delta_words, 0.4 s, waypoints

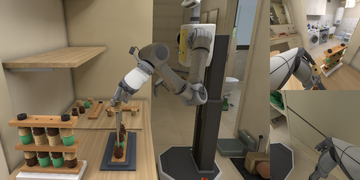R 249 558 1602, 38 93 0, -93 38 0, 104, tips 9 -10 133, 25 112 135, 7 113 135, -11 113 131. L -72 249 629, -51 84 20, 32 -3 95, 19, tips 15 -26 134, 17 -75 135, 7 -48 68, -11 -47 60. Base. Camera 1400, 0 31 95, 100 1 0

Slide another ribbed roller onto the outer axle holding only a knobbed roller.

R right 0i500500500m500500500r500500500 L right 1 down 96 near 1 close 15t502475493i503525492m500500500r500500500 B500500500
